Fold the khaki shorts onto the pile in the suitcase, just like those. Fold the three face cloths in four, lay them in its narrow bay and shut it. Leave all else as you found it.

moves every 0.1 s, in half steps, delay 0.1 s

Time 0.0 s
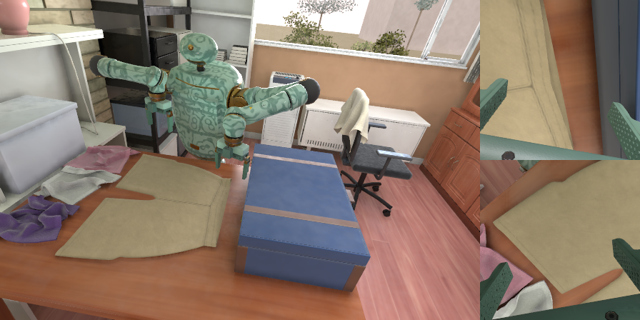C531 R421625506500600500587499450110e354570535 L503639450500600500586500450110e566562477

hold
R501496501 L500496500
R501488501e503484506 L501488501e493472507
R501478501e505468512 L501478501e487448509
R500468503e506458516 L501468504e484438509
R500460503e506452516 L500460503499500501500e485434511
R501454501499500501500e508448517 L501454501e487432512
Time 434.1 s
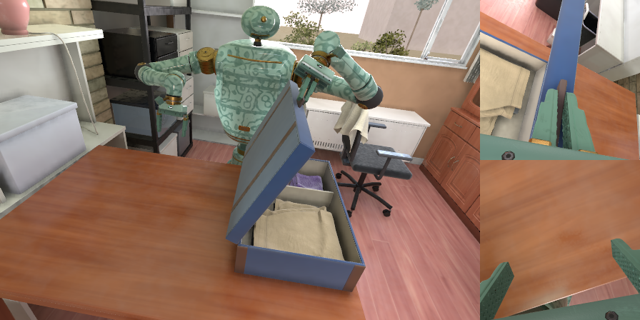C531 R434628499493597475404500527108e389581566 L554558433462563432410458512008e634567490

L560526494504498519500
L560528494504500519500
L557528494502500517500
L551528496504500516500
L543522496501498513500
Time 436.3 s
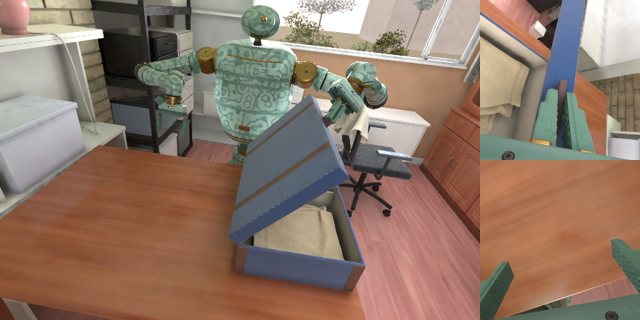C531 R434628499493597475404500527108e390581566 L576571430447553434424436509008e649578512

hold
hold
L501496501
hold
L501498501
L504500502500500503500e499508501
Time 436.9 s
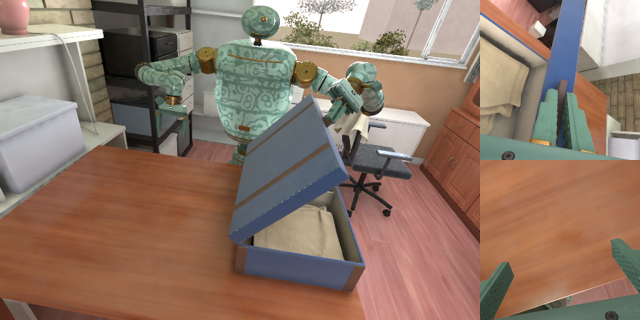C531 R434628499493597475404500527108e390581566 L576571430447553434424436509008e648579511

L507502502
L514508501500500506500
L521514499501500510500
L528520498501500513500
L533526497501500513500
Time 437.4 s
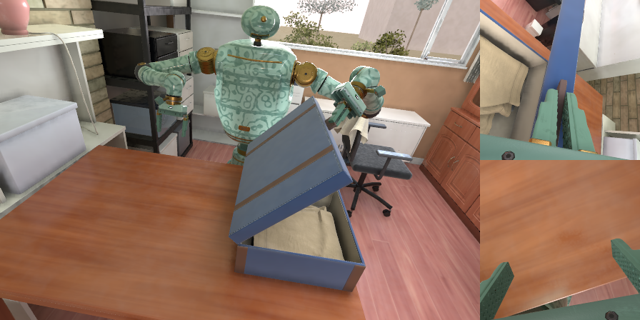C531 R434628498493597475404500527108e389581566 L581574429444550434428431509008e648586515

L537532496501500516500
L544540495504500519500
L547546495502500520500
L544548495502498520500
L541548494502498520500
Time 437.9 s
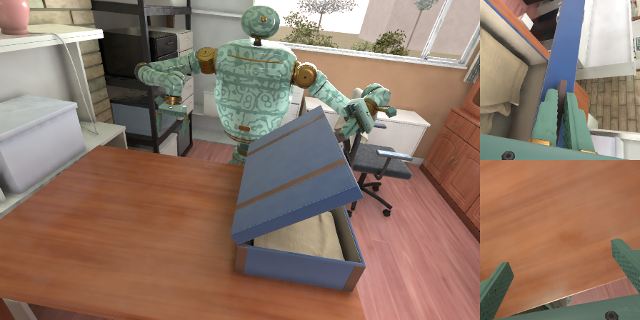C531 R434628498493597475404500527108e389581566 L591585429437543435439421507008e645599520

L541550494502498520500
L538552494502498520500
L538554494502498520500
L536556494503498521500
L534556496503498521500
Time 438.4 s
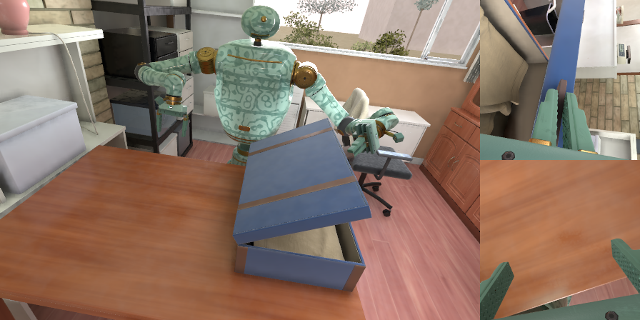C531 R434628499493597475404500527108e389581566 L600599428430532436454411506008e638612527

L531558495502498520500
L528558495504498519500
L526560495504498519500
L524560497502498520500
L523562495503498521500
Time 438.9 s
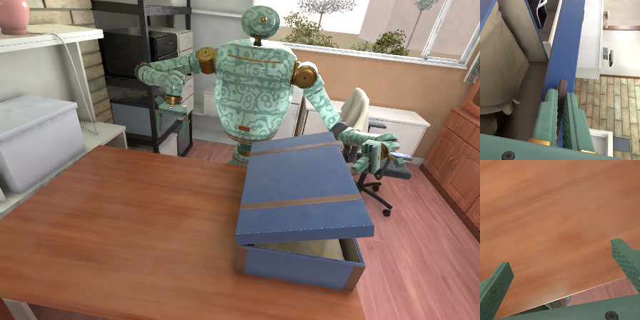C531 R434628499493597475404500527108e389581566 L608617427424518437474404504008e629621529

L520562495504498519500
L519560496504498519500
L516558496504498519500
L511554498504498516500
L509544497504496513500e474512483
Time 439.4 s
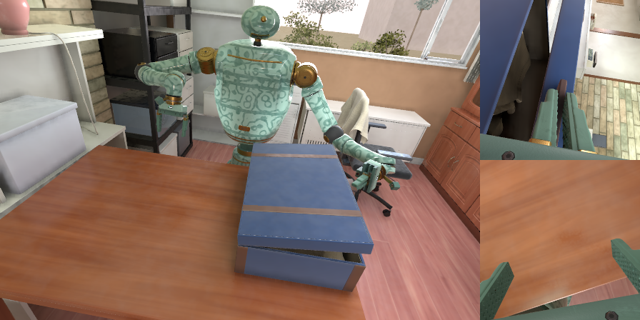C531 R434628499493597475404500527108e389581566 L611633427422506438491400502008e623625526

L509536497502496511500e474512483
L506528497503498509500e481508485
L506518497e489504491
L504510499503496503500e494502497
hold
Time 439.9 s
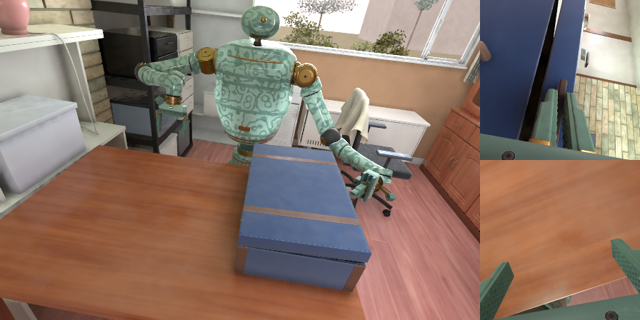C531 R434628499493597475404500527108e389581566 L612639426421501439498400501008e619626522

hold
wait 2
L503500497
L504502499501498501500
L504502499e490506495
L504502499e486506494
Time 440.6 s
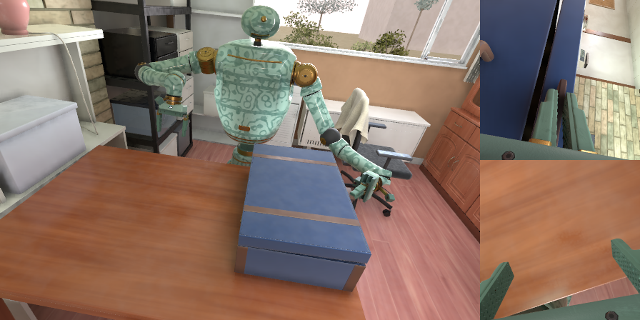C531 R434628499493597475404500527108e389581566 L612640426421500438499400501008e618626521

L503502497501498501500
L503502497
L504502499501498501500
L504502499
L504502499501498501500
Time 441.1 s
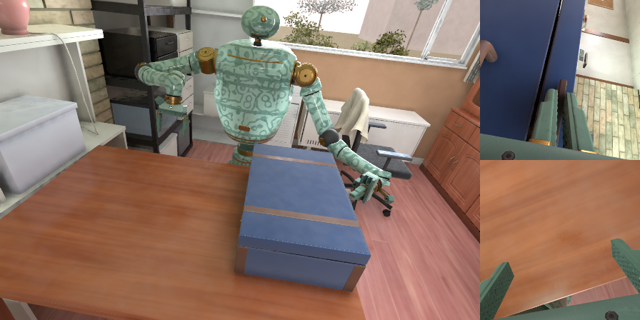C531 R434628499493597475404500527108e389581566 L612641426421500438500400501008e617627520

L504502499
L504502499
L503502497
L503502497
L504504499
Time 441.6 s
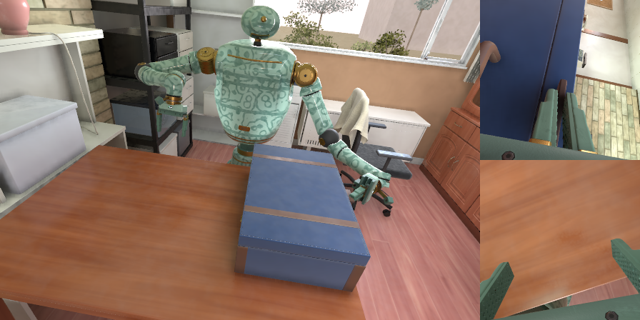C531 R434628499493597475404500527108e389581566 L612642426421499438501400501008e617626519

L501500499500500500500
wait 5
L500500500
hold
hold
hold
L500500500500500500505
L501500499
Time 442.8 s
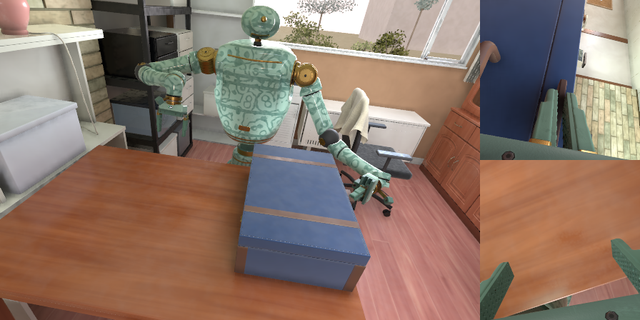C531 R434628499493597475404500527108e389581566 L612642426421499438501400501013e617627519

L503500500500498500518
L510498505
L514498512
L521494516501500499500
L528494521501500499506
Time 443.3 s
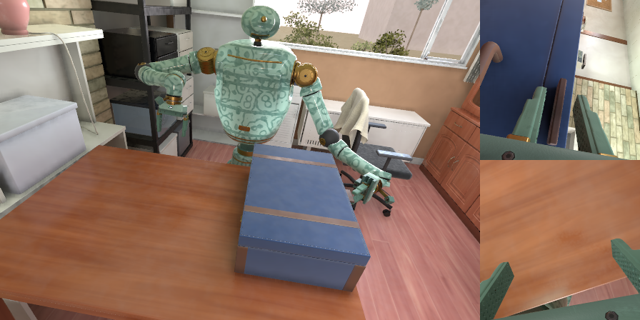C531 R434628499493597475404500527108e389581566 L615642428422499438501400500031e618626521

L530492527500502497500
L527486532499502493512e513500520
L526476536499504487500
L524470540498506483511
L521462546497508479500
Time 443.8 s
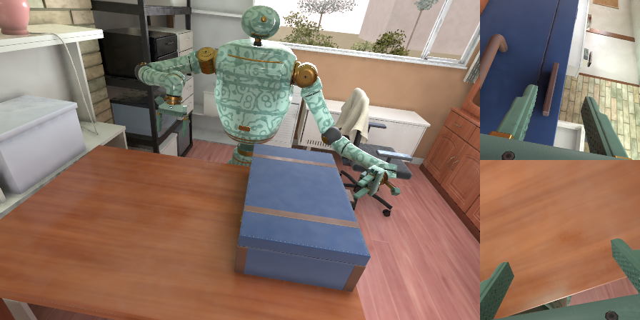C531 R434628499493597475404500527108e389581566 L622638437421506439492400501060e623626528

L517458550497508476510
L509456557497510473500
L502454564497510473508
L492456568498508477500
L485458574498508480508
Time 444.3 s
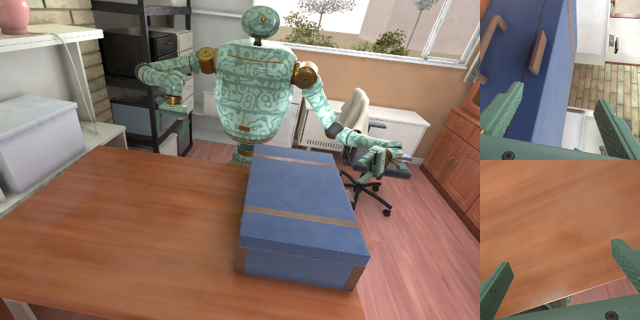C531 R434628499493597475404500527108e389581566 L624626452421524444468405504078e630624543

L480460579496508481500
L477460581496508481507
L476460583498508480500
L474460581498508480508
L474460581498508483500
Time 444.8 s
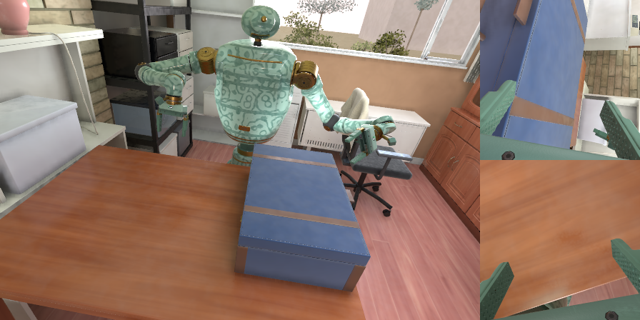C531 R434628499493597475404500527108e389581566 L620617471424537447452412507101e631622558

L476460583498510483507
L479462580498508483500
L480466573498508483500
L484472559499506487500
L490482539499504493500
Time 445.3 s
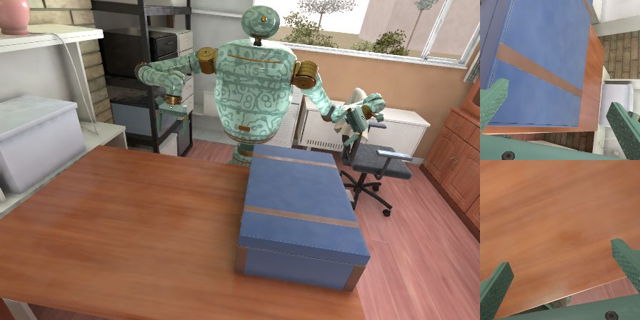C531 R434628499493597475404500527108e389581566 L614607491428549451438422512108e632615576

L495490521500502497500
L498496507500502500500
hold
hold
hold
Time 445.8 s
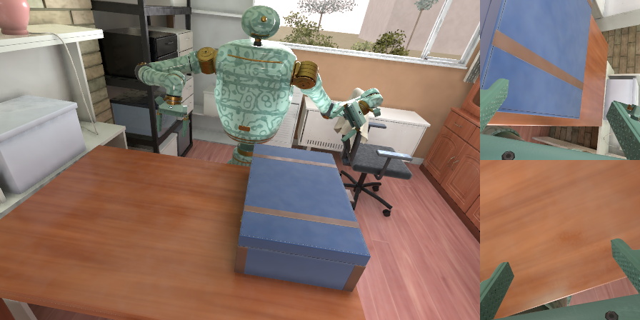C531 R434628499493597475404500527108e389581566 L613605495429551452437423512108e631613580

hold
hold
hold
hold
hold
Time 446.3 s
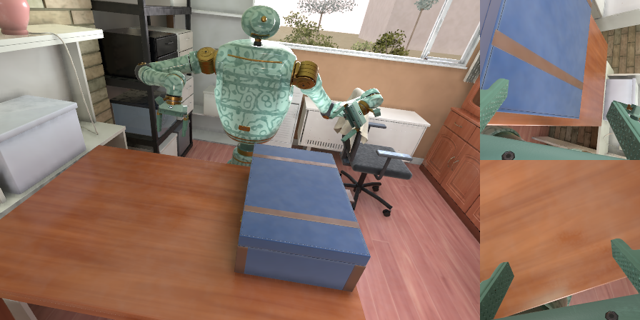C531 R434628499493597475404500527108e389581566 L613605495429551452437423512108e631613580

hold
hold
hold
hold
hold
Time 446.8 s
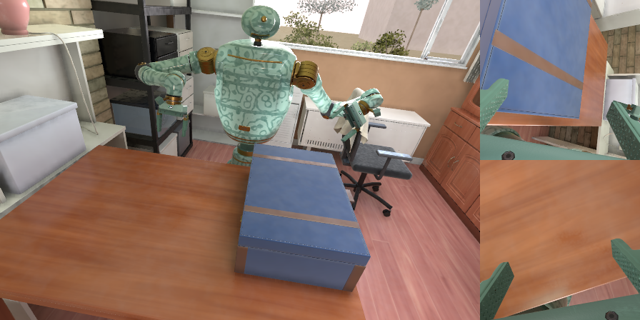C531 R434628499493597475404500527108e389581566 L613605495429551452437423512108e631613580

done
